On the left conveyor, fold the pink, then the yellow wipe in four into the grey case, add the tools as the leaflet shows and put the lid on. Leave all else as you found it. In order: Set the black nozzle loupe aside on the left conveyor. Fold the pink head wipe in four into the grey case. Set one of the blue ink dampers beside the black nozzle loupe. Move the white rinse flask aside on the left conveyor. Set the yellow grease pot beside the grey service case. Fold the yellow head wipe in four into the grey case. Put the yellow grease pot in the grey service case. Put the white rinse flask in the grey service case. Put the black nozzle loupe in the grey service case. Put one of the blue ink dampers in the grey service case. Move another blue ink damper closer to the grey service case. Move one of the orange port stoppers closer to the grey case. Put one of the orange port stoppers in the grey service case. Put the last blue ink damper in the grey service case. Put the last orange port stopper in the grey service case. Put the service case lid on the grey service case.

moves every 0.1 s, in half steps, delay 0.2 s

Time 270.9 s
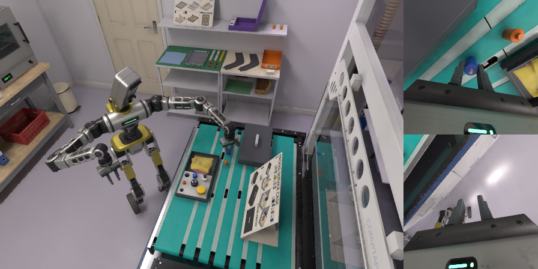C546 R370802448514597479427496432031e294772461 L535839531500600500408500460029e489778587

hold
L500454500
L499410497
L487394490
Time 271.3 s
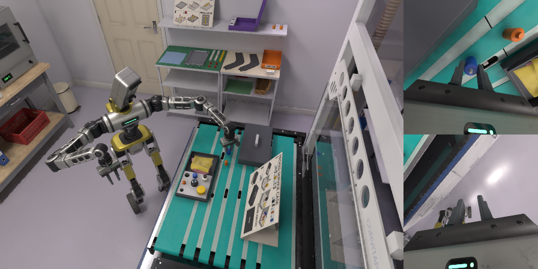C546 R370802448514597479427496432031e294772461 L535839532500600500408500460029e489778587

L468410479
L443444461e496470494
L422476445
L414496439
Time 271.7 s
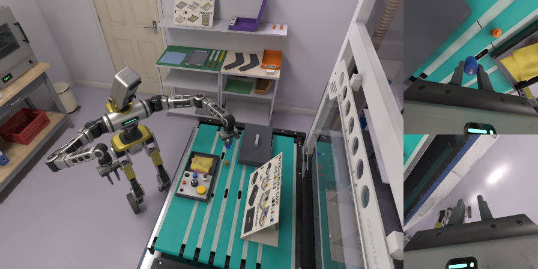C546 R370802448514597479427496432031e294772461 L531819529500600500408500460029e489772587

L410500437
L410502437
L410500437
L410500437
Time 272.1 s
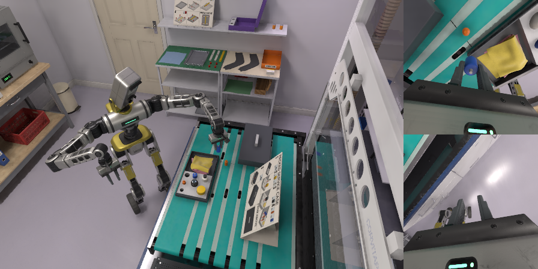C546 R370802448514597479427496432031e294772461 L514816517501600500408501460029e488769584

L412500438
L412500438
L412500438
L410500437e477488439
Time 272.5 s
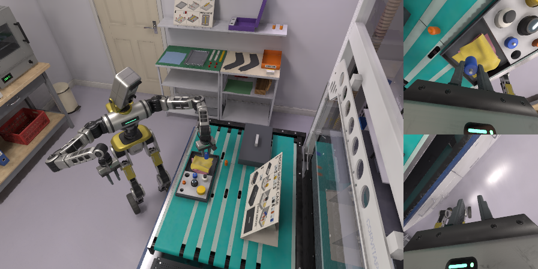C546 R370802448514597479427496432031e294772461 L495816503500600500408500460029e486768574

L412504438
L422518445
L435538455
L460554473
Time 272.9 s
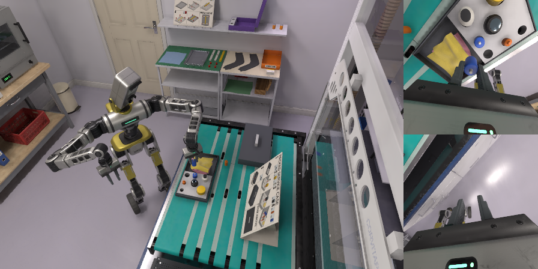C546 R370802448514597478427496432031e294772461 L475816490500600501408501460029e482766561

L483556488
L496538498
L502514501
hold
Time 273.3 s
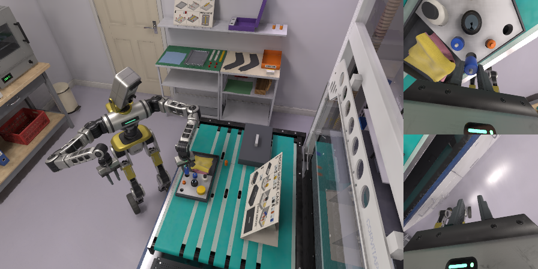C546 R370802448514597479427496432031e294772461 L466826483500600501408500460029e479771554

hold
L500514500
L500528500
L499536502
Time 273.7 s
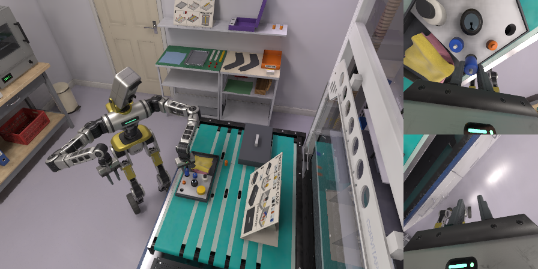C546 R370802448514597479427496432031e294772461 L466828483500600500408500460029e479772554

L500532500
L500524500
L500514500500500500515
L500506500500500500511
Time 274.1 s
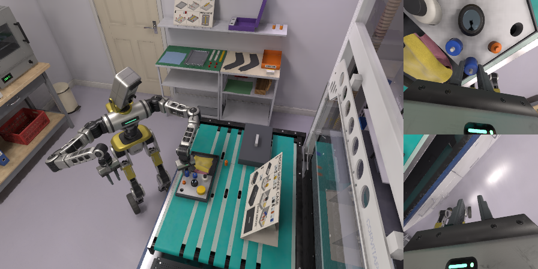C546 R370802448514597479427496432031e294772461 L466835483500600500408500460029e479775554

L500504500
hold
hold
hold
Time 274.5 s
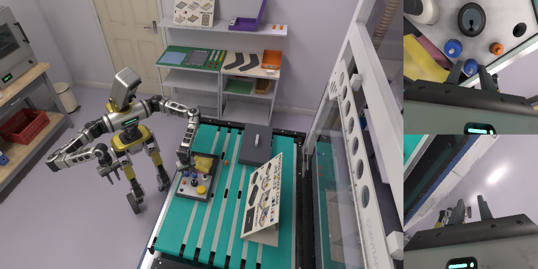C546 R370802448514597479427496432031e294772461 L466836483500600500408500460040e479775554

hold
L500462500500500500505
L504422502498500499500
L523410508495500498500
L546428519495500498500
L574458527495500498500
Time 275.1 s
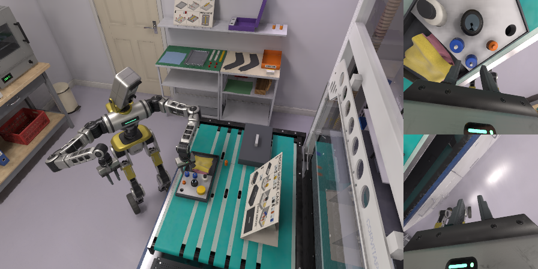C546 R370802448514597479427496432031e294772461 L467826483500600499408500460045e479772554

L587484531493500497500
L594500536493500497500
L594502536493500497500
L594500534493500497500e514500546
